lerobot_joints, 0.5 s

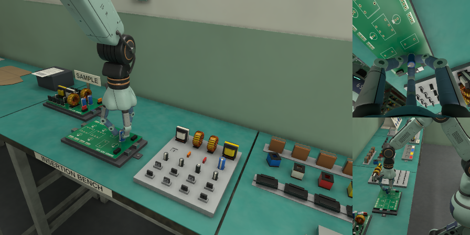R joints -7 23 106 -2 41 68, 449 61 40, -1 0 -100, 51 -86 -1, 19, tips 0 -17 146, 15 8 146, -16 9 145. Torso joints 204. Base. Camera -18 -348 432, 79 38 -48, 47 -88 6
{"j1.pos": -7.3, "j2.pos": 22.6, "j3.pos": 106.1, "j4.pos": -1.6, "j5.pos": 41.3, "j6.pos": 67.7, "grip.pos": 13, "thumb_x.pos": 0.0, "thumb_y.pos": -16.9, "thumb_z.pos": 145.8, "index_x.pos": 15.3, "index_y.pos": 8.4, "index_z.pos": 145.7, "middle_x.pos": -15.6, "middle_y.pos": 9.1, "middle_z.pos": 145.5, "t1.pos": 204.4, "forward.pos": 0.0, "left.pos": 0.0, "turn_left.pos": 0.0}

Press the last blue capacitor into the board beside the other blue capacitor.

{"j1.pos": -7.2, "j2.pos": 21.2, "j3.pos": 105.8, "j4.pos": -1.5, "j5.pos": 43.0, "j6.pos": 67.5, "grip.pos": 19, "thumb_x.pos": 0.0, "thumb_y.pos": -20.9, "thumb_z.pos": 146.4, "index_x.pos": 19.0, "index_y.pos": 10.9, "index_z.pos": 146.7, "middle_x.pos": -18.5, "middle_y.pos": 10.7, "middle_z.pos": 146.2, "t1.pos": 204.4, "forward.pos": 0.0, "left.pos": 0.0, "turn_left.pos": 0.0}
